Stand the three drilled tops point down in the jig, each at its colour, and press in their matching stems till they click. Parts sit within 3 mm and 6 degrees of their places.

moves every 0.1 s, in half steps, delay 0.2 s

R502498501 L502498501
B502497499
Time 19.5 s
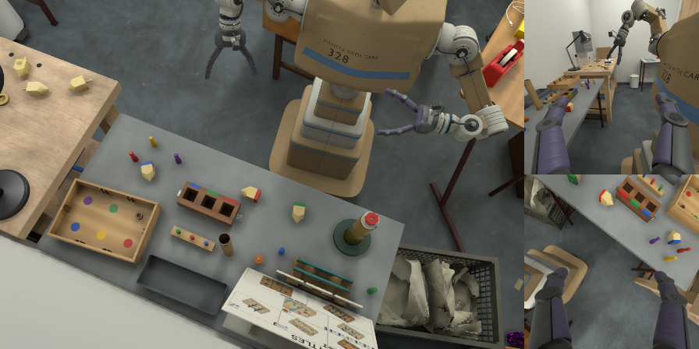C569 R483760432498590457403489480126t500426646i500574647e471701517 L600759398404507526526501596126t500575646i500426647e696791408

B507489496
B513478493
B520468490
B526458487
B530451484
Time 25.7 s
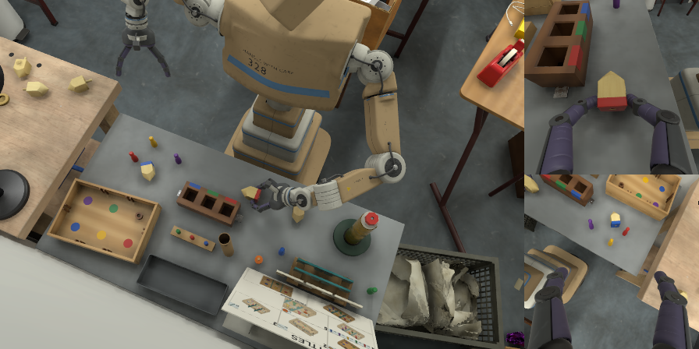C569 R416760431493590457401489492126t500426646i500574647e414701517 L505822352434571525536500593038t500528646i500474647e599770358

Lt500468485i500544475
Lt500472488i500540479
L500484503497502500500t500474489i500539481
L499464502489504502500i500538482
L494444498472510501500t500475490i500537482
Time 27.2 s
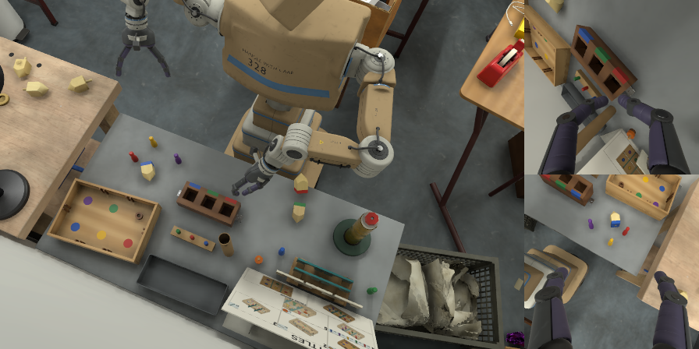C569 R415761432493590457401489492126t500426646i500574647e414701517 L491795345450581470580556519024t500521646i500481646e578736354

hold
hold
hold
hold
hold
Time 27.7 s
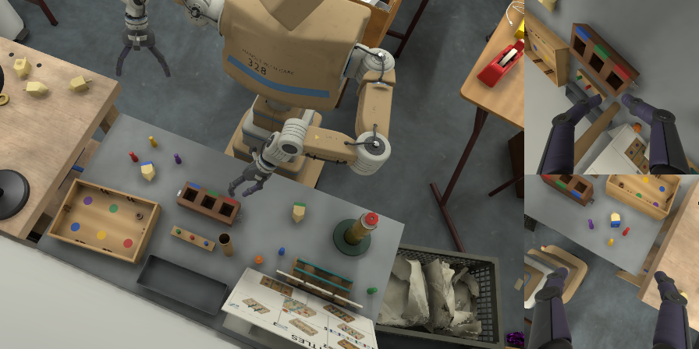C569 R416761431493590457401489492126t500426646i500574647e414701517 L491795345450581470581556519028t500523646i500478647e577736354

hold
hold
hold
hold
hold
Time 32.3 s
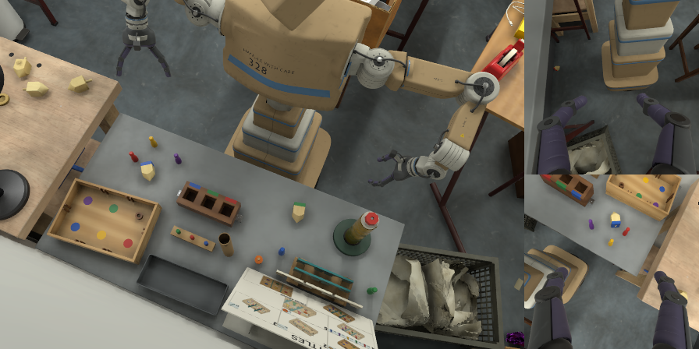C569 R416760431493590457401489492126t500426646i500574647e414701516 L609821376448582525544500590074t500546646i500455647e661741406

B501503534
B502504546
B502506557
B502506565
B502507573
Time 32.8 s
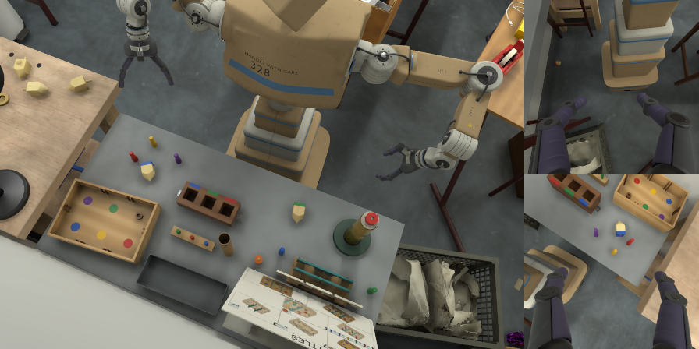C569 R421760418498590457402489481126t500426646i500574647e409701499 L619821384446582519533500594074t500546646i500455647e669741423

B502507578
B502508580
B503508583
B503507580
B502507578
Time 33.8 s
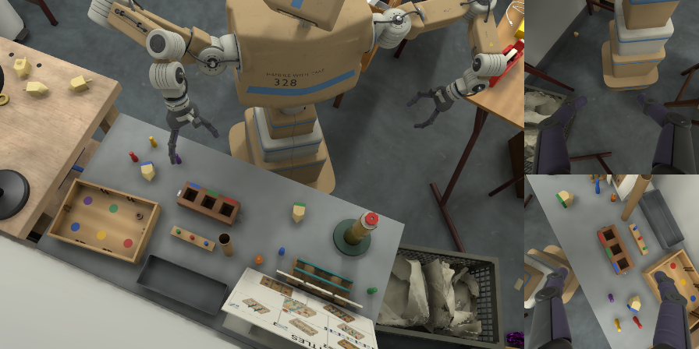C569 R464760365520590462426489434126t500426646i500574647e412701429 L651821437444582489481500598075t500546646i500455647e674741495

B501502526
B501501514
hold
hold
hold
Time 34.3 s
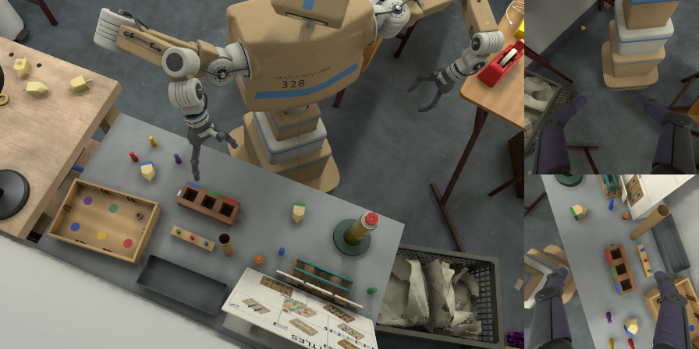C569 R476760358524590464433489427126t500426646i500574647e416701419 L654821449445582483470500596074t500546646i500455647e672741507

R500498480503506500500t500506500i500493500 B500500500
R503500452508514499500t500512500i500488500
R508504419513520500500i500489500
R512506397513522500500t500510499i500490499
R513508385510522500500t500507500i500489500
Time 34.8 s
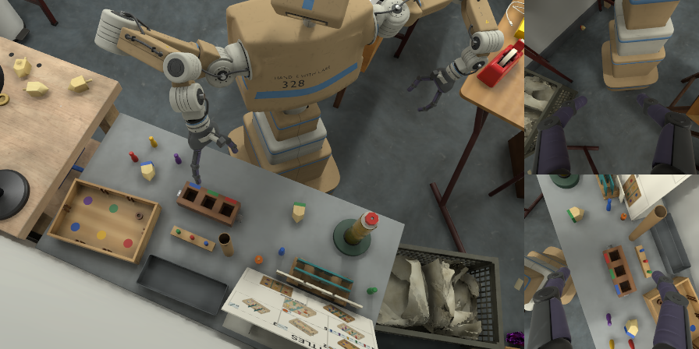C569 R476761349521592467427493432110t500436646i500563647e422695411 L654821449445582483470500596074t500546646i500455647e672741507

R511508384510522500500t500506500i500489500e573480405
R510510386509522502500t500505500i500488500e571498401
R511512388507522500500t500506500i500489500e569514400
R509516404507520500500t500507500i500489500e566520417
R507518423506518499500t500508500i500488500
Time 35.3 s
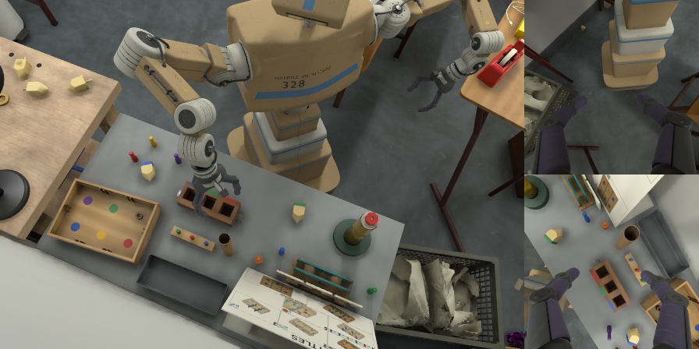C569 R480764322515595474416498445088t500445646i500549647e441691386 L654821449445582483471500596074t500546646i500455647e672741507

R503514455503514500500t500508500i500495500
R501508478500508500500t500508500i500495500
R498502496t500508500i500496500e504508488
Rt500508500
Rt500503500i500494499
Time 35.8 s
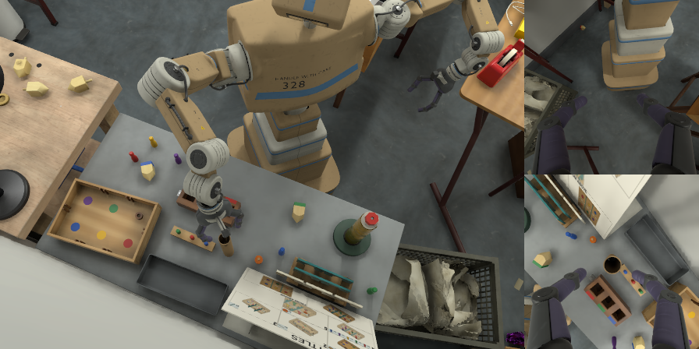C569 R481768308512597477410500456065t500456646i500538647e450694376 L654821449445582483471500596074t500546646i500455647e671741507

R497498500500502500500t500513498i500478495
Rt500504499i500494499
R498498503500500500500t500501500i500505501
Rt500496501
hold
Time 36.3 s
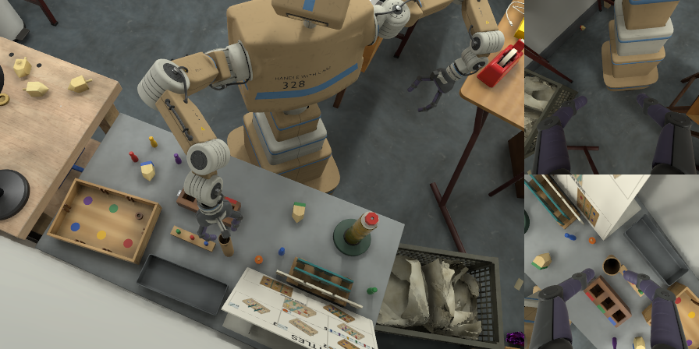C569 R481768307511597477410500456039t500468645i500524645e450694376 L654821449445582483471500596074t500546646i500455647e671741507

hold
Ri500501500
hold
R496496502
hold
hold
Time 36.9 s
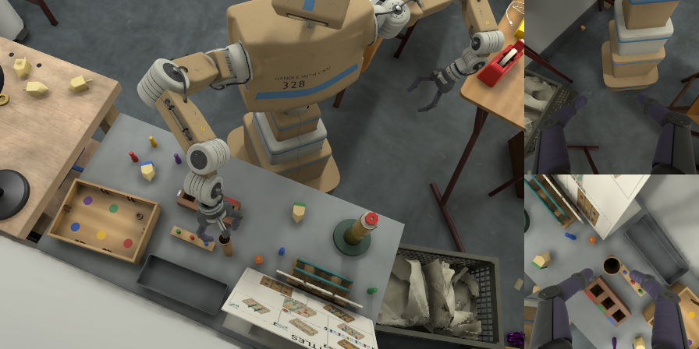C569 R481768308511597477410500456054t500464646i500535647e450694376 L654821449445582483471500596074t500546646i500455647e671741507

hold
R498518499
R501538496
R502546494
R502540494
R500528497
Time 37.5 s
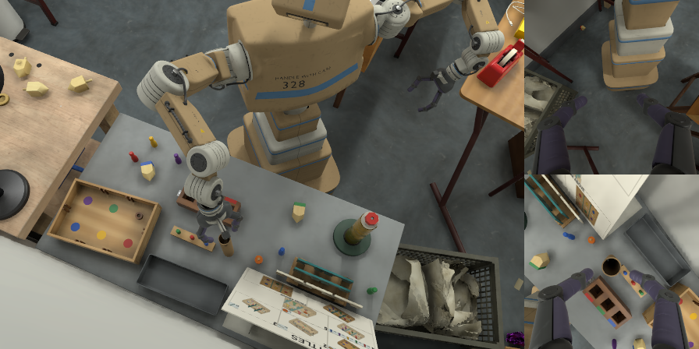C569 R481773307511597477410500456054t500464646i500535647e450697374 L654821449445582483471500596074t500546646i500455647e671741507

R498518499
hold
hold
hold
Rt500512500i500488500
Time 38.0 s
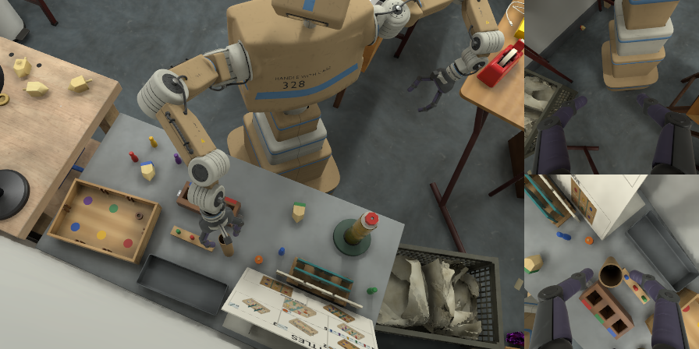C569 R482779306511597477410500456054t500464646i500535647e449699373 L654821449445582483471500596074t500546646i500455647e671741507

hold
Rt500512500i500488500
Rt500504499i500494499
Rt500511496i500483494
Rt500519493i500471488
Rt500524490i500466484
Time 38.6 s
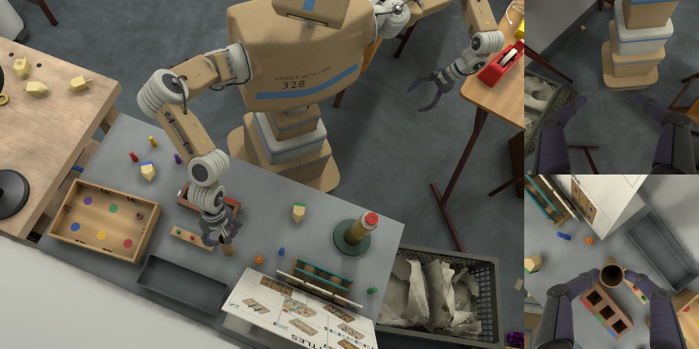C569 R482778306511597477410500456033t500475646i500525647e449699373 L654821449445582483471500596074t500546646i500455647e671741507

hold
R498492503i500467485
R496478505500502500500t500523491
R496462512500504500500
R492448524497506500500
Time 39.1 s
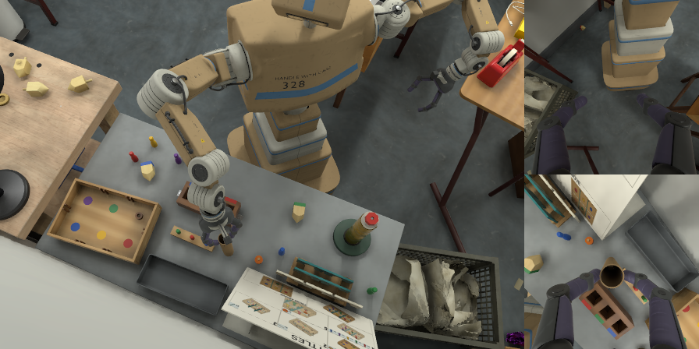C569 R482778306511597477410500456028t500477645i500522646e449698373 L654821449445582483471500596074t500546646i500455647e671741507

R487440545496508499500
R479436569496512499500e457476555
R473440587497512498500
R470450597497514498500
R469460602496514499500
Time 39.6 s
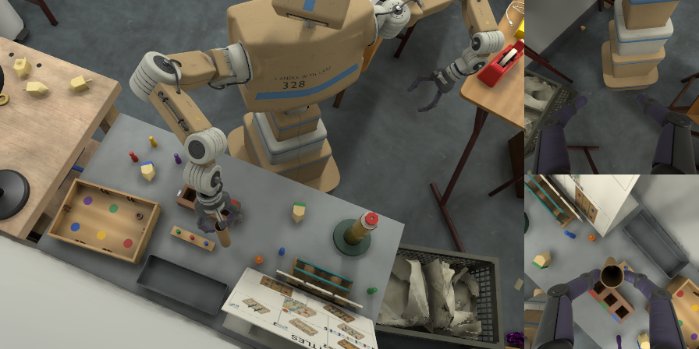C569 R478763319510595472407499464028t500478645i500523646e440692386 L654821449445582483471500596074t500546646i500455647e671741507

R469466606497514500500
R467472608498514499500e449504582
R466478609497516498500e455504594
R469484602497516498500e465506594
R474488588497514498500e477504588
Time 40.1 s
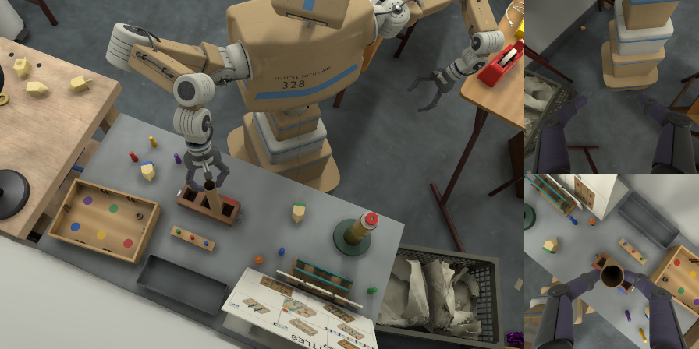C569 R471755343508594467403499474028t500478645i500523646e425693407 L654821449445582483471500596074t500546646i500455647e672741507

R480494565498510499500e488502570
R487496538500508500500
R494498518
hold
hold
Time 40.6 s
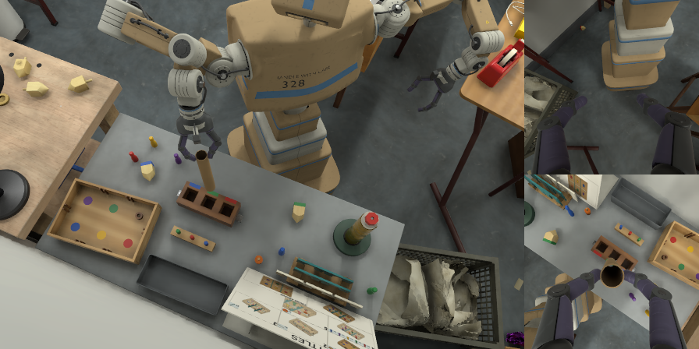C569 R466753359506593462401500484028t500478645i500523646e421694422 L654821449445582483470500596074t500546646i500455647e672741507

hold
B499500497
B498498487
B496496474
B494494460
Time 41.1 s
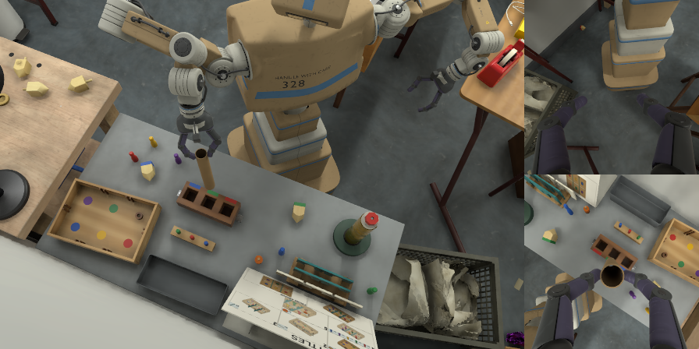C569 R465753360505593463401500485028t500478645i500523646e420694424 L654821449445582483471500596075t500546646i500455647e672741505

B491492447
B490491437
B488490430
B488489425
B487489420
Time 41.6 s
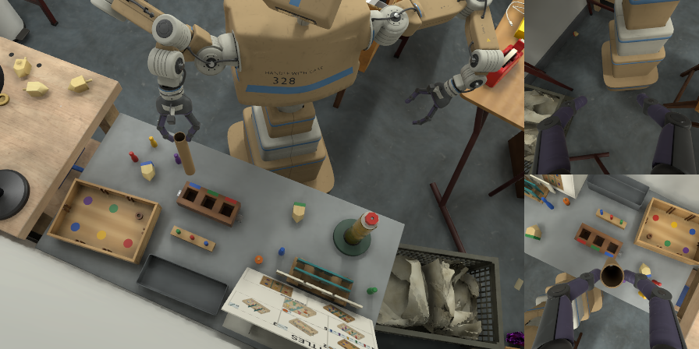C569 R445753377499593463400500502028t500478645i500523646e411694451 L646821431443582493488500599075t500546646i500455647e674741482

B487489422
B487489426
B489490433
B491492441
B492494453
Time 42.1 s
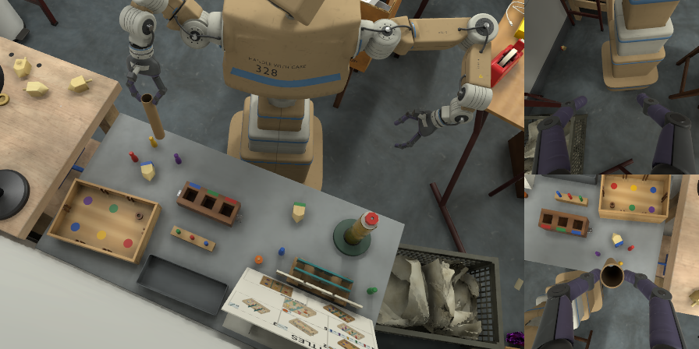C569 R420753410489593464404500529028t500478645i500523646e407694489 L629821408443582509515500599074t500546646i500455647e669741450

B494495467
B497497481
hold
hold
hold
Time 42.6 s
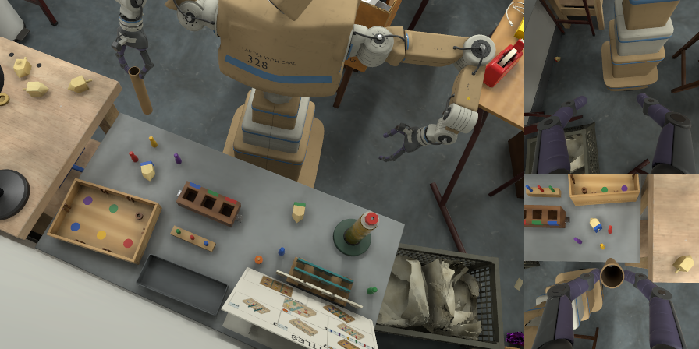C569 R412753427485593466409500541028t500478645i500523646e409694504 L618821399445582516528500596074t500546646i500455647e665741437

hold
hold
R498514506504506495500
R496532509510512490500
R492552511514520485500
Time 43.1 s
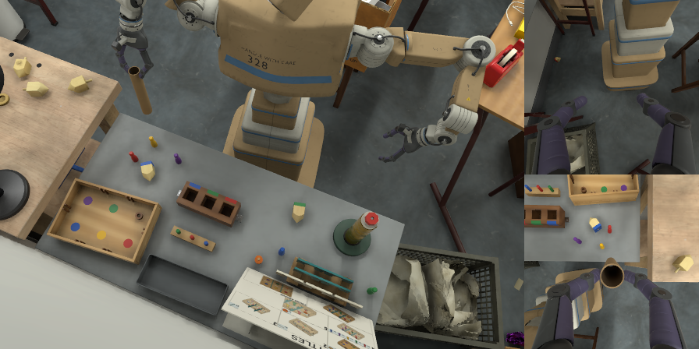C569 R412753427485593466409500541028t500478645i500523646e408694503 L619821399445582516528500596074t500546646i500455647e665741438

R490566513519524481500
R492574517520528480500
R494576518520528480500
R495582521520530483500
R495586521520530483500
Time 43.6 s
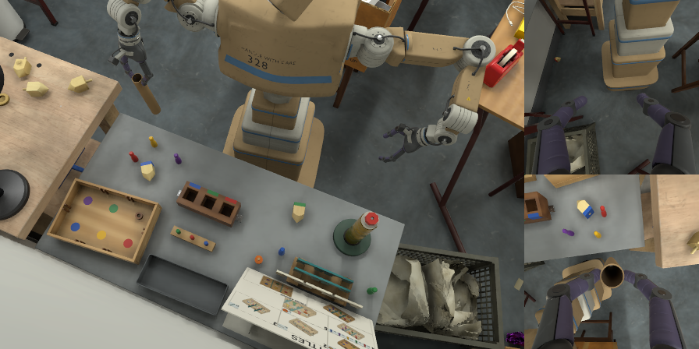C569 R411771430495599485421506561028t500478645i500523646e401697495 L619821399445582516528500596074t500546646i500455647e665741438

R495592524519530484500
R497590525518530486500
R499596529518532486500
R502598531517532488500
R505602534516534489500
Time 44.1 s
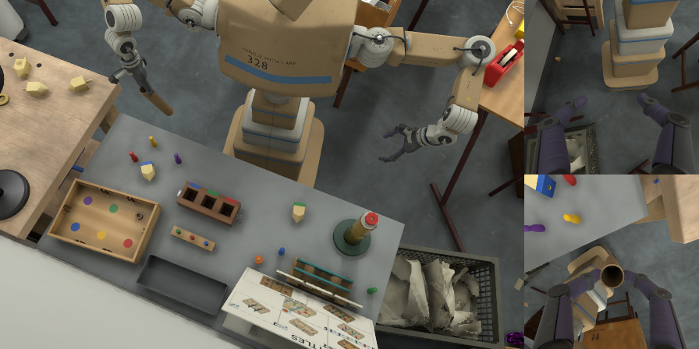C569 R410793436507600501439503579028t500478645i500523646e392708485 L619821399445582515528500596074t500546646i500455647e665741438

R509604534514534491500
R513604537512534491500
R515604536510536493500
R521604535506536495500
R527604535504536495500
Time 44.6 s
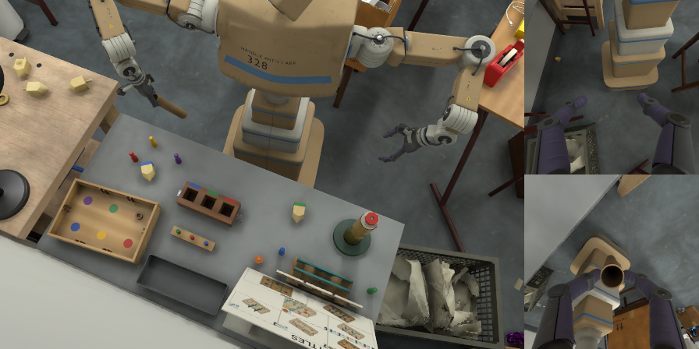C569 R412820444519598511465497594028t500478645i500523646e384727481 L619821399445582516528500596074t500546646i500455647e665741438

R531600533500538497500
R535598531497540500500
R536586522495538504500
R538580516492538504500
R537570510488538506500
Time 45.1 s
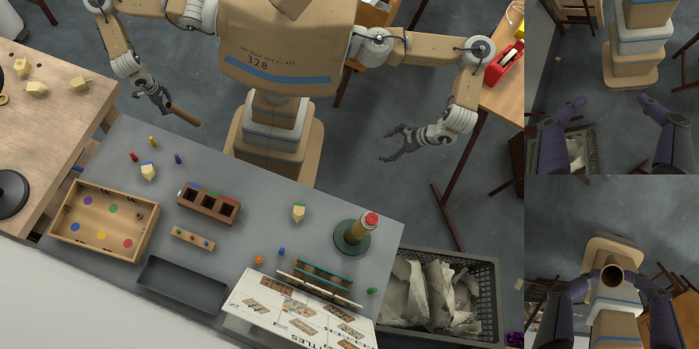C569 R421850453525597504502495600028t500478645i500523646e383748487 L619821399445582515528500596074t500546646i500455647e665741438

R535564503487538508500
R534552495487536510500
R531546488487536510500
R527538480486538512500
R522530477488536513500e539566539
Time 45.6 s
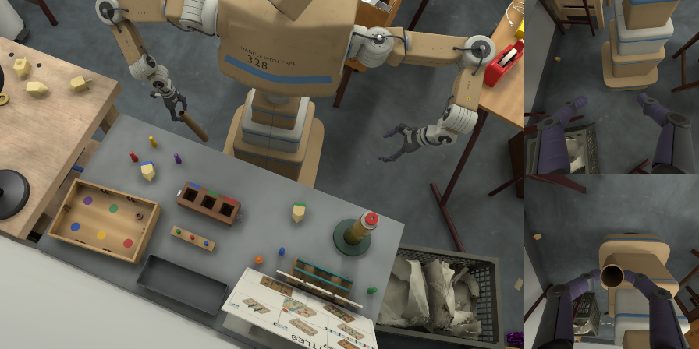C569 R429865453518598489532505595028t500478645i500523646e388764496 L619821399445582515528500596074t500546646i500455647e665741438

R521522471488536513500e544566538
R519514467488536513500
R516506462489536512500
R514500458490536513500
R510490450492538511500
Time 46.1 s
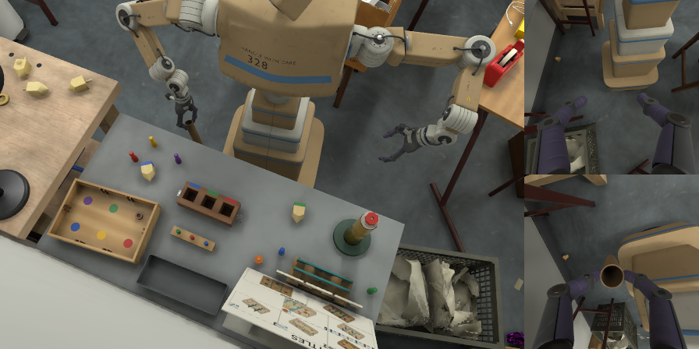C569 R434872445501597476559519578028t500478645i500523646e399780504 L619821399445582515528500596074t500546646i500455647e665741438

R509480444493538510500
R502470444491532508500e544552491
R497466448491526506500e552552497
R495472464493516502500e549542501
R493480480496510502500e537528500
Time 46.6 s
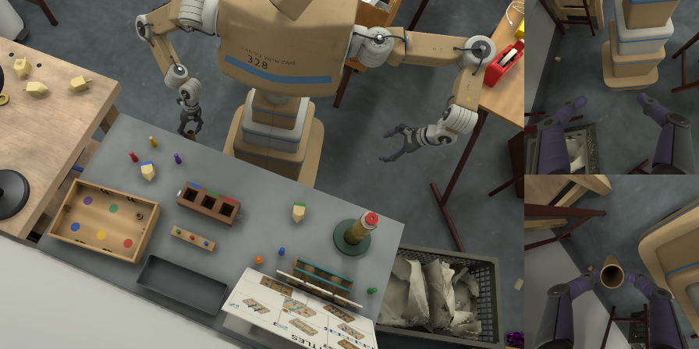C569 R436868432485595471578529555028t500478645i500523646e411795503 L619821399445582516528500596074t500546646i500455647e665741438

Re517512500
hold
hold
hold
R500500500 L499500502
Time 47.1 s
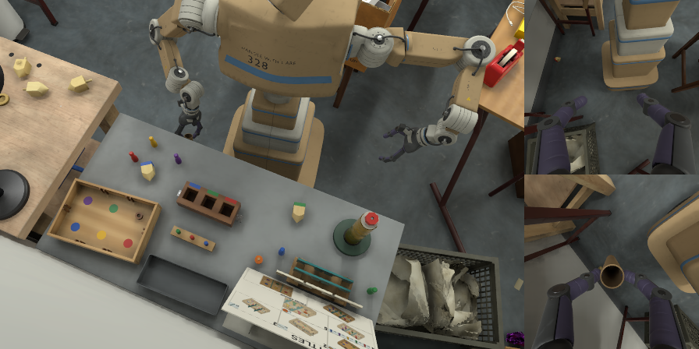C569 R435865428482594470581531549028t500478645i500523646e416799503 L619821399445582516528500596074t500546646i500455647e665742438

R499508502e500508500 L499508502e500508500
R499520502e502520501 L499518502e500520500
R500532503e499532502 L500528503e500532500
R500540503e491536496 L500538503e500542500
R500550503500500500500e478534489 L498550503e500548497
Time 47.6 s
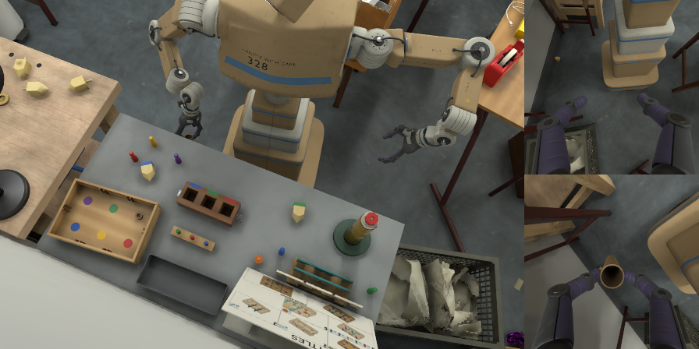C569 R435868428482594470581531550028t500478645i500523646e416802503 L619824399445582516528500596075t500546646i500455647e665745437

R500556503e459522475 L498556503e499546494
R499552502e465526479 L499552502e499544494
R498546503e483534490 L500544503e500544497
R499542504e494540498 L500540503500500500500e500544500
R499544504e492540494 L500542503e498546499
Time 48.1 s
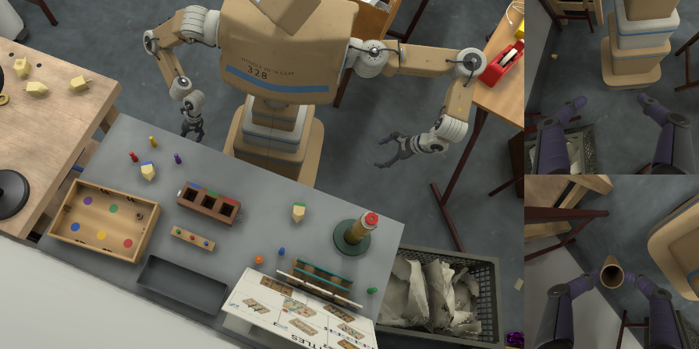C569 R435881428482594470581531550028t500478645i500523646e409810499 L619837399445582516528500596074t500546646i500455647e664757437

R499546502e487538488 L499544502e500546497
R500548500e487540488 L499546502e498546499
R500546500e488540489 L499544502e498546499
R500544503e490540490 L499544502e498546499
R499546502e485538486 L499546502e498546499
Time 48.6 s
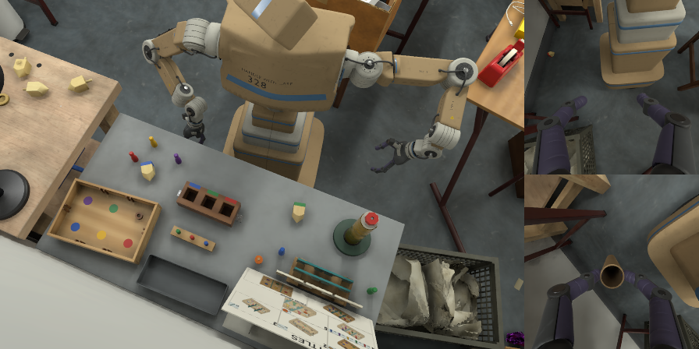C569 R435894428482594471581531550028t500478645i500523646e406821497 L619849399445582516528500596074t500546646i500455647e664768437

R499544502e488538486 L499544502e498546499
R499544502e486536485 L499542502e498544499
R499542502e483536482 L499542502e498544499
R500544500e481534479 L499544502e498544499
R500544500e482534477 L499544502e498544499
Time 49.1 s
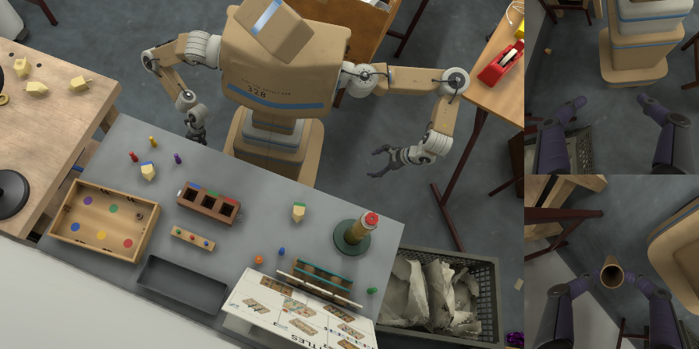C569 R435906428482594471581531550028t500478645i500523646e403830494 L619862399445582516528500596074t500546646i500455647e664780436

R500540500e482532477 L499538502e498540499
R499532502e481530481 L500530503e499538502
R499522502e484524485 L500520503e499532504
R500510500e490514490 L500510500e499520504
hold
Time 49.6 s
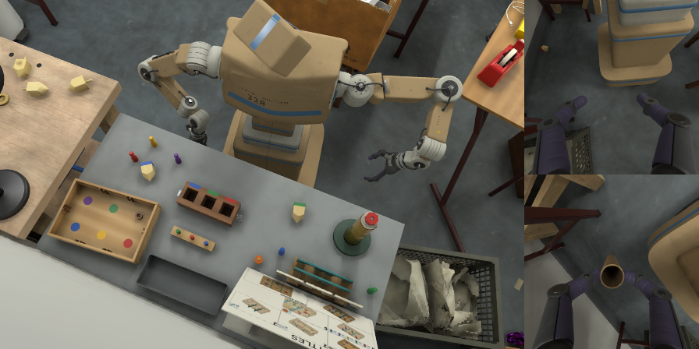C569 R435916428482594470581531550028t500478645i500523646e398838488 L619872399445582516528500596074t500546646i500455647e663790437

hold
L499498502500500500500
hold
Lt500499500i500501500
R501500498498502499500 L498504489496502499500t500495500i500505500
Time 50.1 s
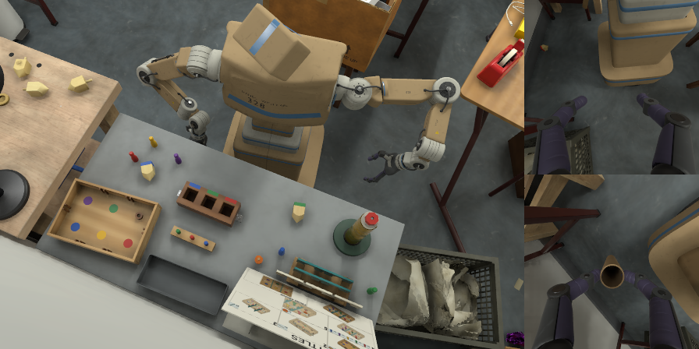C569 R435917428482594470581531550028t500478645i500523646e398839488 L619873399445582516528500596074t500546646i500455647e663791437

R499502494496504499500e493496482 L495510466491502498500
R498504483492508497500e495500476 L490520440487504498500i500505500
R495506469490512497500e507512488 L484528418484506495500t500496500i500505500
R498508459490514497500 L478534409479508495500t500495500i500505500
R496508455490512497500 L475538407478506496500t500497500i500505500
